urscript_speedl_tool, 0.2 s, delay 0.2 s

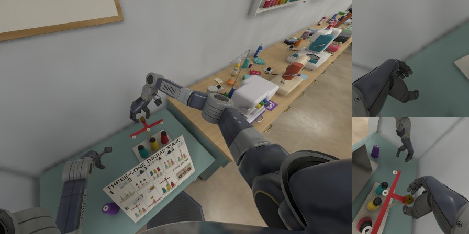R -190 526 408, 0 100 0, -90 0 -43, 40, tips 15 19 124, 24 75 126, 7 74 126, -10 40 66, -21 39 59. L -401 635 198, 0 100 0, 70 0 -72, 50, tips 15 -15 124, 21 -79 126, 4 -79 125, -12 -80 122, -27 -82 109. Base. Camera 823, 0 78 62, 100 0 0

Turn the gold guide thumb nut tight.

speedl(in_tool([-0.001, 0.001, 0.001, 0.00, 0.00, 0.00]), a=5) # right
rq_move(187) # right
set_thumb([0.000, 0.009, 0.000]) # right
set_index([0.000, -0.015, 0.000]) # right
set_middle([0.000, -0.015, 0.000]) # right
set_ring([0.000, 0.000, 0.000]) # right
set_little([0.000, 0.000, 0.000]) # right
speedl(in_tool([0.000, 0.000, 0.000, 0.00, 0.00, 0.00]), a=5) # left
rq_move(122) # left
set_thumb([0.000, 0.000, 0.000]) # left
set_index([0.000, 0.000, 0.000]) # left
set_middle([0.000, 0.000, 0.000]) # left
set_ring([0.000, 0.000, 0.000]) # left
set_little([0.000, 0.000, 0.000]) # left
set_base([0.000, 0.000, 0.00])
